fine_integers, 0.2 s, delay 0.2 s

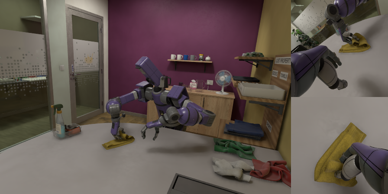R 524 9 39, -69 11 -71, 71 -9 -70, 11, tips 14 34 125, 20 59 126, 4 60 125, -13 54 121. L 518 253 114, 10 -15 -98, -54 83 -18, 47, tips 15 -16 125, 21 -78 126, 4 -78 126, -12 -79 121. Base. Camera 1330 910 617, -74 -64 -22, -66 75 4
52425,897,3888,-18546,-16234,6415,1092,1405,3390,12479,2047,5932,12566,386,6034,12549,-1294,5407,12148,51753,25252,11378,-8748,29524,-2607,4679,1522,-1606,12463,2090,-7802,12570,402,-7767,12551,-1226,-7867,12131,0,0,0

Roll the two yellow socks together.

52716,834,3603,-18619,-15974,6667,685,1464,3651,12425,2045,5730,12473,391,5970,12488,-1288,5444,12131,51777,25271,11379,-8727,29514,-2637,4634,1535,-1606,12468,2094,-7737,12522,399,-7764,12505,-1230,-7885,12128,-5,4,0
